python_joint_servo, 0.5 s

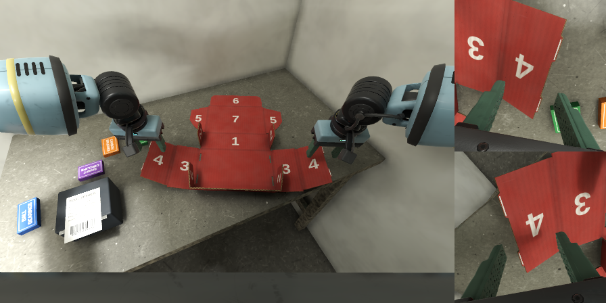R joints 119 49 -113 103 -98 66 -122, 523 -267 88, 16 0 -99, 2 100 1, 60. L joints 120 40 -114 98 83 -65 58, 545 221 87, 17 0 -98, 4 100 1, 60. Torso joints 441. Base. Head 0 52. Camera 169 0 546, 62 0 -79, 0 -100 0
right.servo_j([2.076, 0.850, -1.970, 1.797, -1.707, 1.154, -2.135])
right.gripper.move(0.060)
left.servo_j([2.086, 0.697, -1.993, 1.711, 1.456, -1.126, 1.004])
left.gripper.move(0.060)
torso.move(0.441)
base.move(0.000, 0.000, 0.000)
head.move(0.001, 0.907)

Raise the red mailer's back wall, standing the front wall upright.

right.servo_j([2.116, 0.684, -1.926, 1.852, -1.588, 1.273, -1.604])
right.gripper.move(0.089)
left.servo_j([2.063, 0.451, -1.903, 1.360, 1.654, -1.271, 0.847])
left.gripper.move(0.054)
head.move(0.003, 0.905)
